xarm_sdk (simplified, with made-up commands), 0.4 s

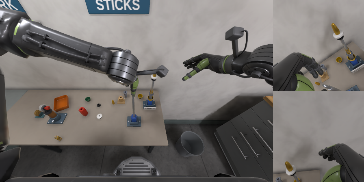R 461 -222 404, 23 63 -74, 94 -34 0, 96, tips 15 -12 123, 21 106 124, 4 106 125, -13 107 122, -28 104 102. L 399 12 339, 0 -2 -100, -100 -1 0, 32, tips 15 -23 124, 24 -70 125, 6 -71 125, -10 -40 66, -21 -39 60. Base. Head 0 49. Camera 101 -2 674, 66 0 -75, 0 -100 0
right.set_servo_cartesian([460.7, -222.4, 403.8, 180.0, -42.2, 70.0])
right.set_gripper_position(850)
right.move_thumb(15.0, -12.0, 123.1)
right.move_index(21.1, 105.7, 124.2)
right.move_middle(4.0, 106.3, 125.3)
right.move_ring(-12.5, 106.7, 121.6)
right.move_little(-28.1, 104.4, 102.2)
left.set_servo_cartesian([399.5, 12.1, 339.1, -179.9, -1.2, -89.3])
left.set_gripper_position(284)
left.move_thumb(15.2, -23.2, 124.4)
left.move_index(24.1, -70.0, 125.0)
left.move_middle(6.4, -70.6, 125.0)
left.move_ring(-9.7, -40.2, 66.2)
left.move_little(-21.4, -39.0, 59.7)
base.move(0.0, 0.0, 0.0)
head.move(0.0, 48.8)

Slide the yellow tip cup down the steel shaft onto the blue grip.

right.set_servo_cartesian([460.9, -222.5, 403.7, 180.0, -42.2, 70.0])
left.set_servo_cartesian([399.6, 12.9, 345.1, -180.0, -1.2, -89.3])
left.set_gripper_position(295)
left.move_thumb(15.1, -23.0, 124.4)
left.move_index(24.1, -73.0, 126.0)
left.move_middle(6.4, -69.6, 125.0)
left.move_ring(-9.7, -40.2, 66.3)
left.move_little(-20.8, -38.9, 59.2)
base.move(0.0, -0.1, 0.0)
head.move(0.1, 48.7)
